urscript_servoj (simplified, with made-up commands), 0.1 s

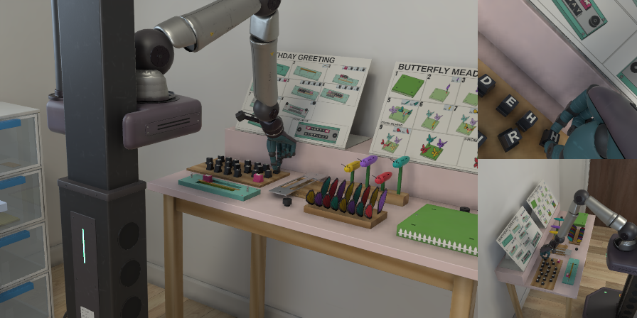R joints 19 68 17 94 3 -17 -29, 612 -9 32, 2 0 -100, 99 14 1, 2, tips 15 34 124, 16 60 125, 6 43 74, -10 40 66, -22 39 59. Torso joints 771. Base. Camera -1005 -1055 589, 77 57 -27, 60 -80 2
servoj([0.3251, 1.1869, 0.2972, 1.6434, 0.0581, -0.2917, -0.4985])
rq_move(249)
set_thumb([0.015, 0.034, 0.124])
set_index([0.016, 0.060, 0.125])
set_middle([0.006, 0.043, 0.074])
set_ring([-0.010, 0.040, 0.066])
set_little([-0.022, 0.039, 0.059])
set_torso([0.771])
set_base([0.000, 0.000, 0.0000])

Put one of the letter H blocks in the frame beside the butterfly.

servoj([0.3259, 1.1873, 0.2983, 1.6433, 0.0597, -0.2918, -0.5010])
rq_move(254)
set_thumb([0.016, 0.044, 0.121])
set_index([0.017, 0.050, 0.122])
set_middle([0.006, 0.043, 0.071])
set_ring([-0.010, 0.040, 0.063])
set_little([-0.021, 0.039, 0.056])
